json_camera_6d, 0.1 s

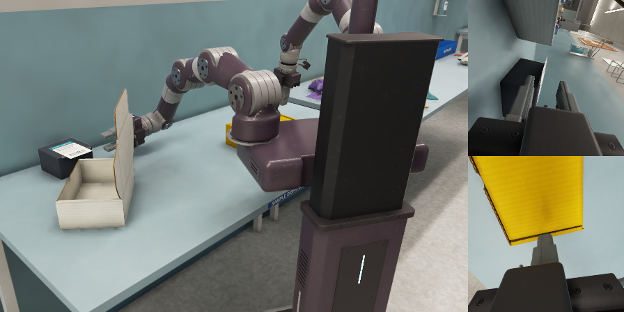R 186 -206 1559, -7 85 52, -69 -42 60, 0. L -400 -45 1304, -68 38 -63, -4 -87 -49, 36. Base. Camera 601, 3 -91 -42
{"right": {"position": [0.186, -0.206, 1.559], "rotation": [-0.724, 0.317, -0.612, -0.687, -0.415, 0.597], "gripper": 0.000}, "left": {"position": [-0.400, -0.045, 1.304], "rotation": [0.735, 0.308, -0.604, -0.039, -0.870, -0.491], "gripper": 0.036}, "base": [0.000, 0.000, 0.000]}

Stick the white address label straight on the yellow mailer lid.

{"right": {"position": [0.186, -0.206, 1.559], "rotation": [-0.724, 0.317, -0.612, -0.686, -0.415, 0.597], "gripper": 0.000}, "left": {"position": [-0.426, -0.026, 1.283], "rotation": [0.742, 0.302, -0.599, -0.002, -0.892, -0.452], "gripper": 0.036}, "base": [0.000, 0.000, 0.000]}
